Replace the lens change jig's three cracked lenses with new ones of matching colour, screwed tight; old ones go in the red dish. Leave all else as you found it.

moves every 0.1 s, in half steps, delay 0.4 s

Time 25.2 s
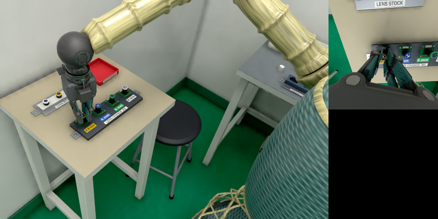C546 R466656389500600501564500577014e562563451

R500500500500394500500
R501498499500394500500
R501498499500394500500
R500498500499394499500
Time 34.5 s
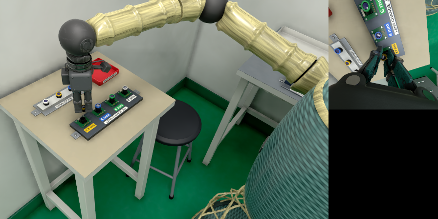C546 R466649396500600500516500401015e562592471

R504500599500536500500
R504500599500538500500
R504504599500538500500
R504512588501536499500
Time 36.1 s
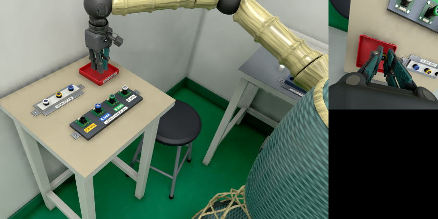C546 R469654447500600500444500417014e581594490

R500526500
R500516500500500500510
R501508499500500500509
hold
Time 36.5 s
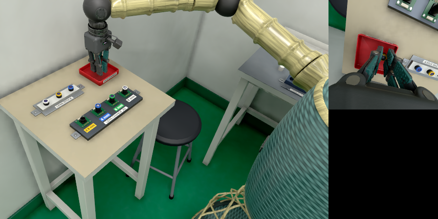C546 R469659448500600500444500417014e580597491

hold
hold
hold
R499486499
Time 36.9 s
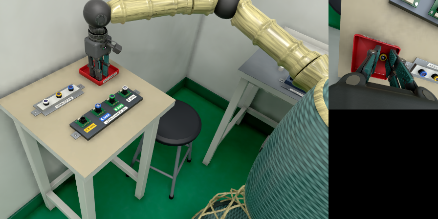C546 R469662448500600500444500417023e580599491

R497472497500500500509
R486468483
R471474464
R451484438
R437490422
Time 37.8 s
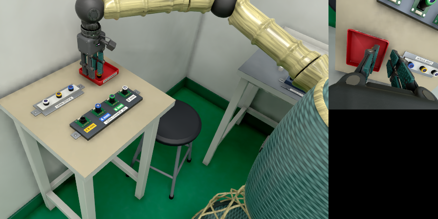C546 R461655438500600500444500417032e570595480

R457502447
R474502466
R489502486
hold
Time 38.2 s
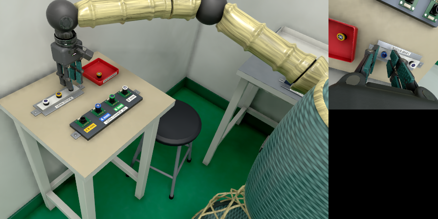C546 R446655421501600500444500417032e556596463

R500500500
hold
R500500500
R497510500
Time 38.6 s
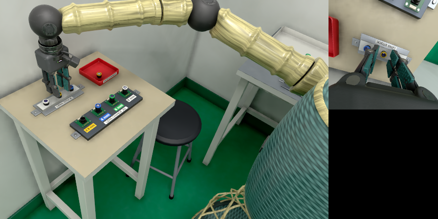C546 R441655414500600500444500417032e553597458

R497522500
R499526501
R500522500
R500510500
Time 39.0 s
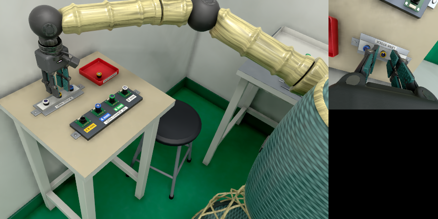C546 R441656414500600500444500417032e552598458

hold
R500500500500500500478
hold
hold
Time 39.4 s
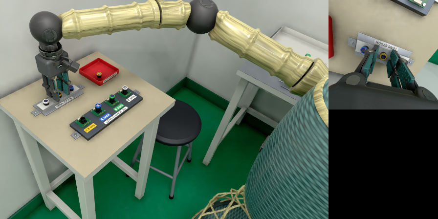C546 R440661414500600500444500417032e552600458

hold
hold
R500498500500500500495
hold
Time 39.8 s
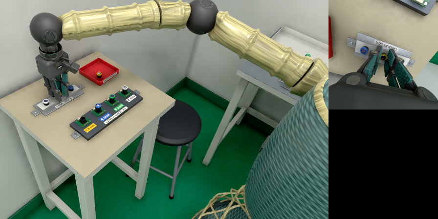C546 R440661415500600500444500417014e552600458

hold
hold
R501488499
R503472497500498500500
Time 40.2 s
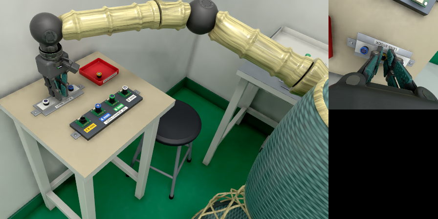C546 R440661415500600500444500417014e552600458

R510454490500486500500
R521446479500472500500
R542454457500454500500
R561470437500442500500
R574486427500436500500
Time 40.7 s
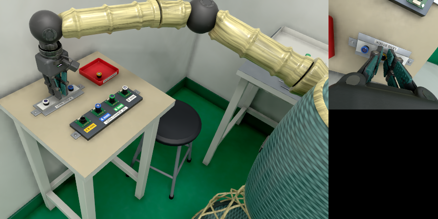C546 R441657414500600500446500416014e553597458

R576498426499436499500
R568508430500436497500
R556516443500440497500
R536522463499452499500
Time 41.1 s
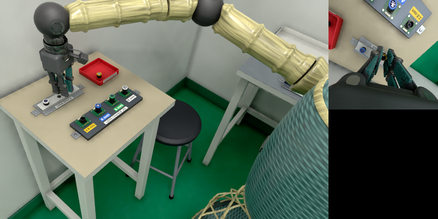C546 R451648403499600501479500402014e557592463

R517524483499466499500
R504516496
R500506497500496500500
hold
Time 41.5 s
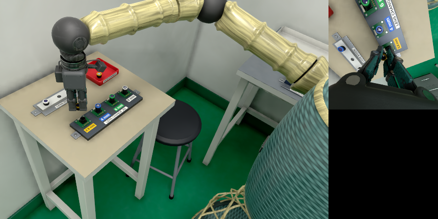C546 R464650390499600501525501403014e558593465

hold
R500506500
R501510501
R501512501e499518504
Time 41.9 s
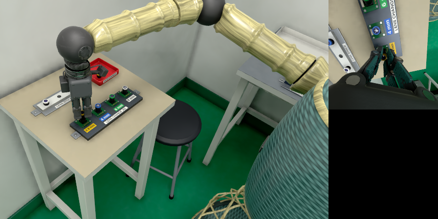C546 R465653389500600500536500407014e558595465

R500510500e499512501
R500510500
R500506500
R500504500
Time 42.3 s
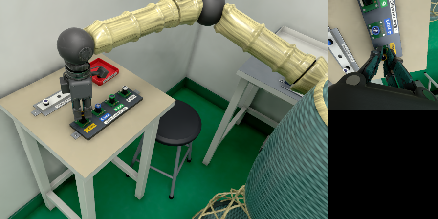C546 R466654389500600500535500406014e558596466

hold
hold
R500504500500528500500
R500504500499560499500
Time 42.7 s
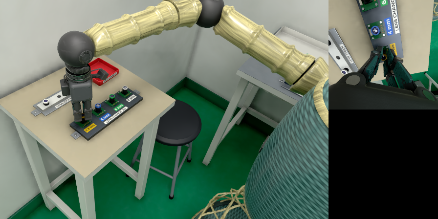C546 R465656389500600500535500406014e558597466

R500504500499582499500
R500504500500594500500
R500504500500602500500
R500504500499602499500
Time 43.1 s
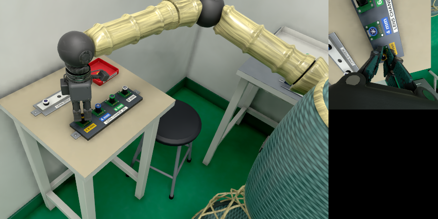C546 R465656389500600500515500401014e558596465

R500504500500602500500
R500504500500602500500
R500504500499604499500
R500504500500602500500
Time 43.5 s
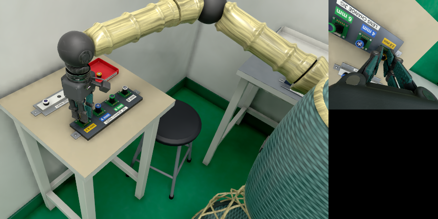C546 R465656389500600500445500416014e558592465

R500504500500604500500e501484496
R500504500499606499500
R500504500499608499500
R500504500500608500500
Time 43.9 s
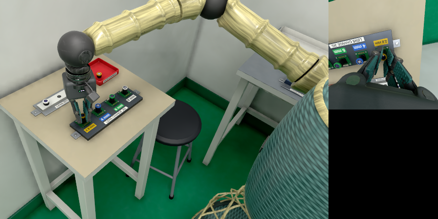C546 R466656389500600500403500478014e559587463

R500504500500608500500
R500504500500608500500
R500504500500606500500
R500504500499608499500
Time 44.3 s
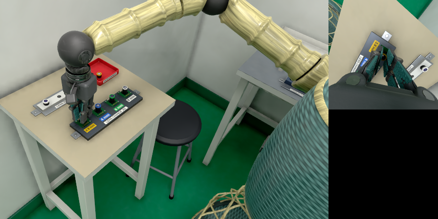C546 R466656389500600500416500554014e559582462

R500504500499608499500
R500504500500608500500
R500504500501608499500
R500504500501606499500
